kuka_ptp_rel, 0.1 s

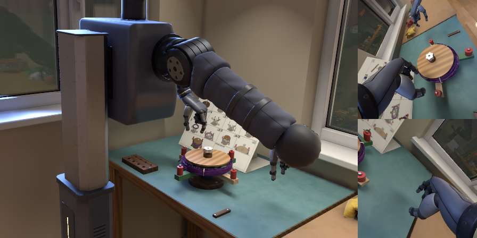R joints 14 65 -42 125 28 -57 50, 438 -270 138, 0 0 -100, 99 14 0, 31, tips 16 15 124, 16 78 126, 6 44 74, -10 40 66, -21 39 59. L joints 37 52 -53 118 69 -60 -16, 434 136 181, 0 0 -100, -39 92 0, 29, tips 15 -16 124, 15 -77 125, 6 -43 74, -10 -40 66, -22 -39 60. Torso joints 778. Base. Camera -589 -953 658, 63 73 -28, 76 -64 4

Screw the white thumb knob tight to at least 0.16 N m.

R: GRIP(30.9)
L: PTP_REL {A1 -1.37, A2 2.55, A3 1.26, A4 -0.33, A5 0.19, A6 1.86, A7 1.11}
